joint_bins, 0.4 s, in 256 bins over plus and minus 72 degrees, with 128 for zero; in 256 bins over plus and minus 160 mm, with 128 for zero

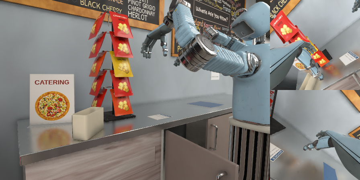R joints 114 49 -67 121 77 -97 95, 432 22 1424, 0 0 -100, 100 1 0, 95, tips 52 73 124, 27 183 112, 6 186 118, -14 181 112, -37 171 87. L joints -11 90 65 118 95 -94 26, 341 389 1463, 0 0 -100, -100 0 0, 108, tips 16 -25 127, 25 -151 128, 6 -152 127, -11 -152 123, -28 -153 105. Torso joints 602. Camera -322 997 1361, 81 -58 -9, -58 -81 1

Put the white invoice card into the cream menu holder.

113 130 125 138 111 145 120 219 134 129 125 128 128 128 128 133 126 128 129 128 128 129 127 128 128 128 128 128 128 128 172 128 119 127 128 138 128 128 138 128 128 138 128 128 141 128 128
